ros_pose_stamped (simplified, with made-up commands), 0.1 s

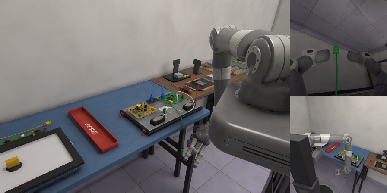R 318 -313 654, 46 27 -84, -35 93 10, 31, tips 0 -28 158, 30 125 157, 0 26 160, -30 125 157. Base. Camera 94 578 1447, 44 -77 -46, -86 -51 3
pose: {position: {x: 0.3177, y: -0.3133, z: 0.6537}, orientation: {x: -0.158, y: 0.947, z: 0.098, w: 0.261}}
gripper: {position: 0.0312}
thumb: {thumb_x: 0.0000, thumb_y: -0.0281, thumb_z: 0.1582}
index: {index_x: 0.0303, index_y: 0.1249, index_z: 0.1568}
middle: {middle_x: 0.0000, middle_y: 0.0265, middle_z: 0.1602}
ring: {ring_x: -0.0303, ring_y: 0.1249, ring_z: 0.1566}
base: {forward: 0.0000, left: 0.0000, turn_left: 0.000}

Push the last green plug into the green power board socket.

pose: {position: {x: 0.3194, y: -0.3191, z: 0.6448}, orientation: {x: -0.191, y: 0.934, z: 0.103, w: 0.282}}
thumb: {thumb_x: 0.0000, thumb_y: -0.0280, thumb_z: 0.1582}
index: {index_x: 0.0303, index_y: 0.1249, index_z: 0.1569}
middle: {middle_x: 0.0000, middle_y: 0.0264, middle_z: 0.1603}
ring: {ring_x: -0.0303, ring_y: 0.1254, ring_z: 0.1562}
